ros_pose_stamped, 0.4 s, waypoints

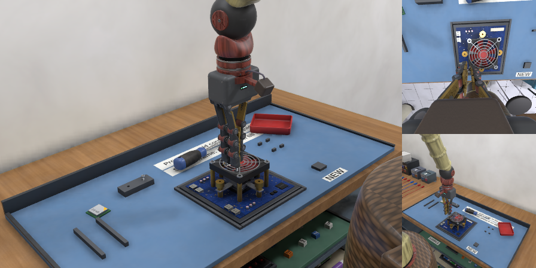R 432 168 130, 1 0 -100, 22 -98 0, 8. Camera -304 622 596, 80 -41 -43, -48 -88 -4
pose: {position: {x: 0.4324, y: 0.1679, z: 0.1305}, orientation: {x: -0.994, y: -0.111, z: -0.004, w: 0.002}}
gripper: {position: 0.0075}

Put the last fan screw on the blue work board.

pose: {position: {x: 0.5449, y: 0.2854, z: 0.1342}, orientation: {x: -0.994, y: -0.111, z: -0.002, w: 0.001}}
gripper: {position: 0.0000}
